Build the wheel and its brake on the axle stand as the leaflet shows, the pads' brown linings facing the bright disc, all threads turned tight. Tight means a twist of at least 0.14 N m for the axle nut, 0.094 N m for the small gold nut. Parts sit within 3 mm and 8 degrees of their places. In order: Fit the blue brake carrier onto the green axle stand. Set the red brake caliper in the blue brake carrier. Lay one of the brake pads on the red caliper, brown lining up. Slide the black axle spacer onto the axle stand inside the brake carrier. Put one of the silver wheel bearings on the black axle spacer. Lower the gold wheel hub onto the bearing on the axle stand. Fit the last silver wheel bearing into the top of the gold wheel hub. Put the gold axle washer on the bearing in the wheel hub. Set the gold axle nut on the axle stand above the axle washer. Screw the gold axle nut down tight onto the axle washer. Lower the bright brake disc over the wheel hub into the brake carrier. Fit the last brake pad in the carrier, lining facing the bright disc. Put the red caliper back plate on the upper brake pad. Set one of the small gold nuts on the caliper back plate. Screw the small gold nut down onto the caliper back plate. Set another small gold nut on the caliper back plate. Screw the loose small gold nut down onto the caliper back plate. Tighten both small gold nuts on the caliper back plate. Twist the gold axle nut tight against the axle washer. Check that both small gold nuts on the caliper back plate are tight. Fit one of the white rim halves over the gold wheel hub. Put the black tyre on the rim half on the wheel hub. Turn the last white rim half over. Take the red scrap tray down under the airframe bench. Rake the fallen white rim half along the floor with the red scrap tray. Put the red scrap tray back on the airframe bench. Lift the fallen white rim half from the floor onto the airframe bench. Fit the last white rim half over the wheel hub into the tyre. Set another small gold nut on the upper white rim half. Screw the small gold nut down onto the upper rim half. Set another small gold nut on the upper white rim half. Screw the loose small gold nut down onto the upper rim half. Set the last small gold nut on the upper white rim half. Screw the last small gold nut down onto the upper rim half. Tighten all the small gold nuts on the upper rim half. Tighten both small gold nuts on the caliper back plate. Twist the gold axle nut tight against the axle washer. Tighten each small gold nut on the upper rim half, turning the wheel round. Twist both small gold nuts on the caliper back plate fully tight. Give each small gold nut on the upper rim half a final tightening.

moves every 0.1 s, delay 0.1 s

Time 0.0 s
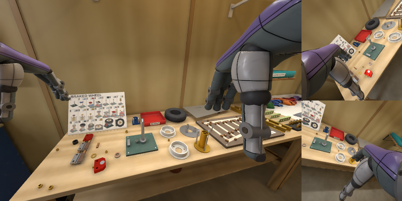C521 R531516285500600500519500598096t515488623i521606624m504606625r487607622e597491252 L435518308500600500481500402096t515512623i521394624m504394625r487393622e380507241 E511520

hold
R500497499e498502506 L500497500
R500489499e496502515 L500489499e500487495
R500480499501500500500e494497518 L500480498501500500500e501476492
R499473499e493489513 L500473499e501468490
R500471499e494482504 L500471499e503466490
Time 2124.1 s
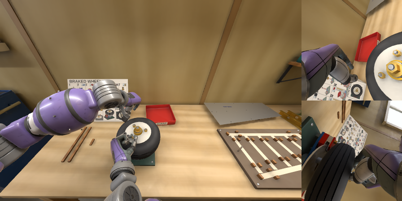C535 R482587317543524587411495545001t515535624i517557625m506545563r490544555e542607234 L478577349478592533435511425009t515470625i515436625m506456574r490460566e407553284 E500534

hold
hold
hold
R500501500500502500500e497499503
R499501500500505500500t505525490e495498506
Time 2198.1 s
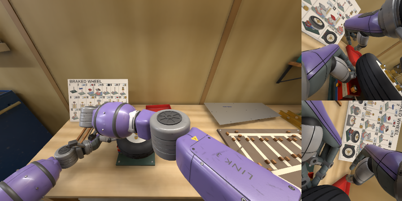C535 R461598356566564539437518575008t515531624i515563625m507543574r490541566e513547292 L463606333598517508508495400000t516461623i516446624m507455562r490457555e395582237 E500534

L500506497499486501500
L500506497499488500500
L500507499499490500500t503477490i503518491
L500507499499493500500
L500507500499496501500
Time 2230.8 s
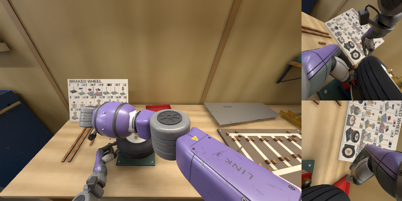C535 R461598356566564539437519575008t515531624i515563625m507543574r490541566e513547292 L463608321562518577578497438002t515466624i516443625m506455565r490458557e419597203 E500534

hold
hold
Lt501493498i501507498m500499500
Lt500501500i500501500m500500501
Li500499500
Lt500502500i500499500
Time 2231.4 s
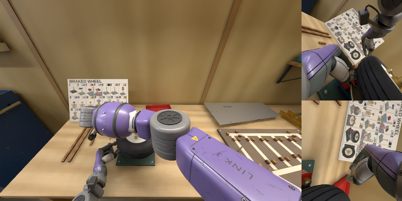C535 R461598356566564539437519575008t515531624i515563625m507543574r490541566e513547292 L463608321562518577578497438003t515466624i516442626m506455563r490457556e419597203 E500534

Lt500502500i500498500
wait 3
Lt500501500
hold
hold
L499500499t500501500
hold
hold
Lt500501500
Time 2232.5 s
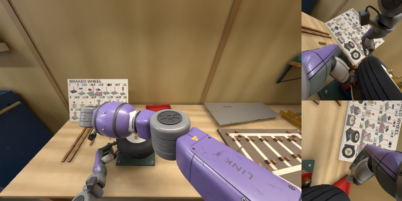C535 R461598356566564539437519575008t515531624i515563625m507543574r490541566e513547292 L463608321562518577578497438007t515470624i516440626m506455564r490457556e419597203 E500534

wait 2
Lt500496500i500505500m500501511r500502510
hold
Lt500496500i501506500m500500508
Lt500499500i501504499
Lt500494498i501508497m500500499r500500499
Lt501489497i502513495m500500497r500500497
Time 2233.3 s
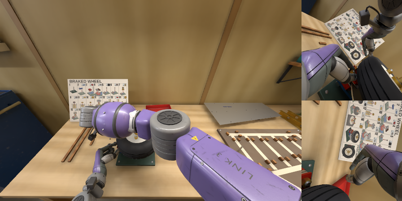C535 R461598356566564539437519575008t515531624i515563625m507543574r490541566e513547292 L463608321562518577578497438003t515468624i516443626m506456574r490459566e419597203 E500534

Lt501486495i502516494
Lm500500497r500500497
Li503516494m500500497r500500497
Lm500500497
Lm500500497r500500497
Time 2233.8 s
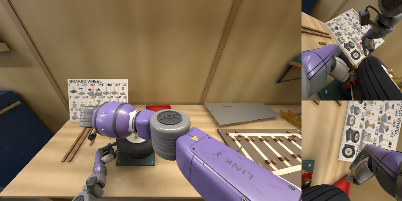C535 R461598356566564539437519575008t515531624i515563625m507543574r490541566e513547292 L463608321562518577578497438002t515466624i516443626m506456570r490459561e419597203 E500534

hold
Lm500500497r500499497
Lt503479493i504523490m500500497
L500500500500501500500t504471488i506530485m500500497
L500500500500503500500i506530484m500499498r500499499
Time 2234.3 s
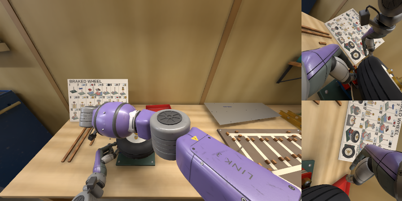C535 R461598356566564539437519575008t515531624i515563625m507543574r490541566e513547292 L463608321562518577578497438001t515466624i516444626m506456565r490458557e419597203 E500534

L499500500500505500500t503471487i506531484m500499498
L499500500500506500500
L499500501500508500500t504471487
L499500501500510500500
L499500501500511500500
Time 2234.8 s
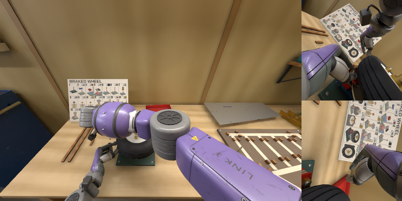C535 R461598356566564539437519575008t515531624i515563625m507543574r490541566e513547292 L463608321569518570571497430002t516466624i516444626m506455563r490457556e413595205 E500534

L499500501500511500500
L499500501500510500500
L499500501500510500500
L500499501500510500500
L500500501500509500500
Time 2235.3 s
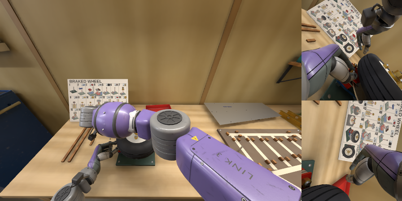C535 R461598356566564539437519575008t515531624i515563625m507543574r490541566e513547292 L462608321581518556557497418002t516466624i516444626m506455563r490457556e404589209 E500534

L500500500500507500500
L500500500500505500500
hold
hold
L500500500500504500500
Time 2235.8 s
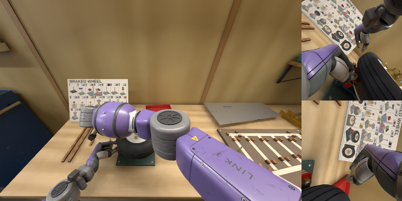C535 R461598356566564539437519575008t515531624i515563625m507543574r490541566e513547292 L462608322585518549550497413002t516466624i516445626m506455563r490457556e401587212 E500534

L500500501500508500500
L500500501500511500500
L500500501500514500500
L500499501500513500500
L500499501500509500500
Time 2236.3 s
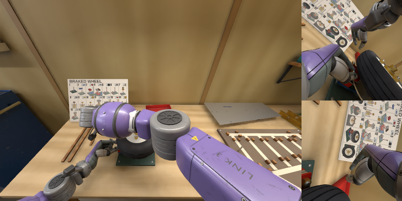C535 R461598356566564539437519575008t515531624i515563625m507543574r490541566e513547292 L462608322592518534535497406002t516466624i516444626m506455563r490457556e397584216 E500534

L500500500500505500500
hold
L500500499500501500500
hold
hold
L500500500500503500500
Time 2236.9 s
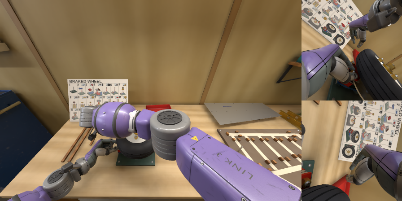C535 R461598356566564539437519575008t515531624i515563625m507543574r490541566e513547292 L462608322594518528529497404002t516466624i516444626m506455563r490457556e396583218 E500534

L500499500500506500500
L500500501500510500500
L500500501500512500500e494494516
L500500501500510500500
L500499501500508500500
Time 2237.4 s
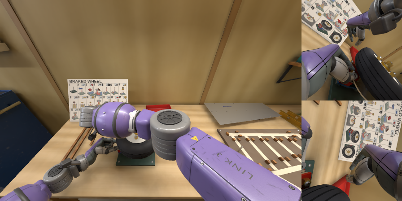C535 R461598356566564539437519575008t515531624i515563625m507543574r490541566e513547292 L462608322597517516517497402002t516466624i516444626m506455563r490457556e395582223 E500534

hold
L500500500500502500500
hold
hold
L500500500500503500500
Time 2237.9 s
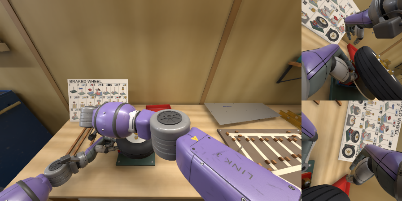C535 R461598356566564539437519575008t515531624i515563625m507543574r490541566e513547292 L462608322598517509510497401002t516466624i516444626m506455563r490457556e394582226 E500534

L500500500500507500500
L500500501500511500500
L500499501500513500500
L500499501500512500500t503469486i506530484r500499499
L500500501500509500500
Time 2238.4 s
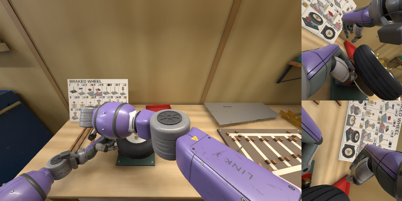C535 R461598356566564539437519575008t515531624i515563625m507543574r490541566e513547292 L463608322598517497497497400002t516466624i516444626m506455563r490457556e394581231 E500534

L500500500500505500500
hold
hold
L500500499500502500500
L500500500500503500500
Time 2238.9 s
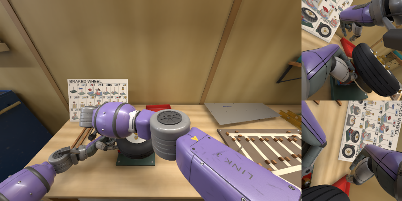C535 R461598356566564539437519575008t515531624i515563625m507543574r490541566e513547292 L463608322598517489489497401002t516466624i516444626m506455563r490457555e395581234 E500534

L500500500500505500500
L500500500500506500500
L500500500500505500500
L500500500500504500500
hold
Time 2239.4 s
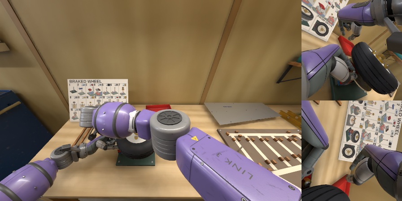C535 R461598356566564539437519575008t515531624i515563625m507543574r490541566e513547292 L463608322597517482482497402002t516466624i516444626m506455563r490457555e395582238 E500534

hold
L500500499500500500500t502476491i504523490
L500500499500498500500t500492498i501508498
L500499498500496500500t500501500i500499500
L499499498500495500500t500501500
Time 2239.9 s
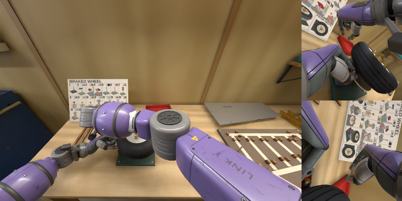C535 R461598356566564539437519575008t515531624i515563625m507543574r490541566e513547292 L463608322597517482482497402003t516467624i517443626m506455563r490457555e396582238 E500534

L500500498500495500500t500502499i500499499
L500500499500495500500t500502499i499499499
Lt500505500i499494499m500500502r500501502
L500499500500498500500t500502500m500499504r500501505
Lm500501506r500501505
